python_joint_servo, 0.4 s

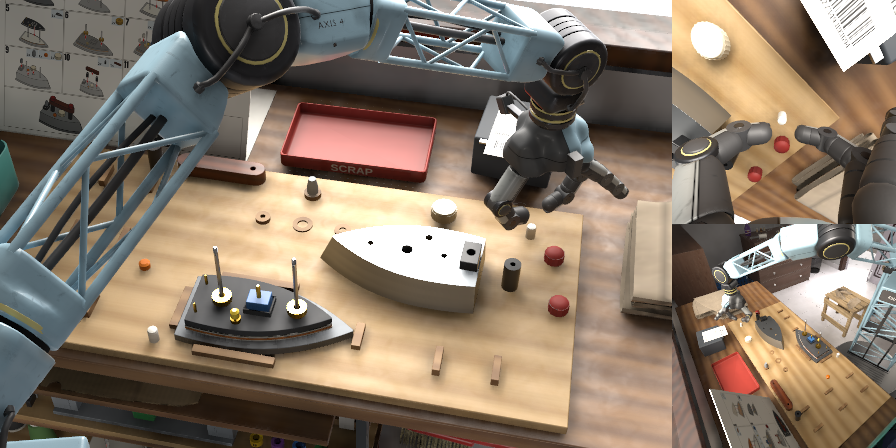R joints 31 70 -42 59 44 65 -5, 622 -673 59, 0 0 -100, 40 -92 0, 26, tips 0 -26 158, 30 124 157, 0 23 159, -30 124 157. Torso joints 519. Base. Camera -401 -324 1088, 71 -5 -71, -8 -100 -2
arm.servo_j([0.550, 1.215, -0.735, 1.038, 0.767, 1.135, -0.081])
arm.gripper.move(0.026)
arm.move_thumb(0.000, -0.026, 0.158)
arm.move_index(0.030, 0.124, 0.157)
arm.move_middle(0.000, 0.023, 0.159)
arm.move_ring(-0.030, 0.124, 0.157)
torso.move(0.519)
base.move(0.000, 0.000, 0.000)

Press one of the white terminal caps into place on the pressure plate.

arm.servo_j([0.557, 1.241, -0.720, 1.032, 0.771, 1.110, -0.081])
arm.gripper.move(0.023)
arm.move_thumb(0.000, -0.025, 0.158)
arm.move_index(0.030, 0.125, 0.156)
arm.move_middle(0.000, 0.023, 0.160)
arm.move_ring(-0.030, 0.125, 0.157)
